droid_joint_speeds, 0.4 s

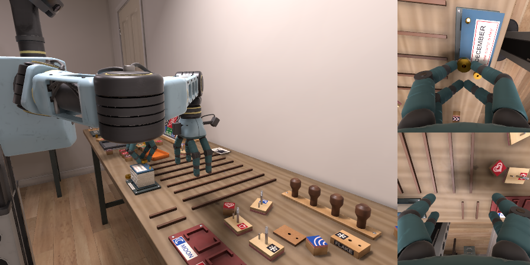R joints 73 72 -72 124 -93 94 -39, 392 -272 127, -1 1 -100, 0 -100 0, 94, tips 19 -55 131, 19 55 131, -19 55 131, -19 -55 131. L joints 87 19 -95 116 -96 86 -78, 328 -5 84, 0 0 -100, -100 -7 0, 18, tips 18 18 130, 19 -17 131, -19 -7 127, -19 7 127. Torso joints 711. Base. Camera 90 -822 357, 50 84 -22, 85 -52 -4

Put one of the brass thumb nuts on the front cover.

[0.00, 0.00, 0.00, 0.00, 0.00, 0.00, 0.00, 0.15, 0.000, 0.000, 0.000, 0.000, 0.000, 0.000, 0.000, 0.000, 0.000, 0.000, 0.000, 0.000, 0.05, -0.08, -0.03, -0.17, 0.05, -0.05, -2.30, 0.97, 0.000, 0.000, 0.000, 0.000, 0.000, 0.000, 0.000, 0.000, 0.000, 0.000, 0.000, 0.000, 0.000, 0.000, 0.000, 0.000]
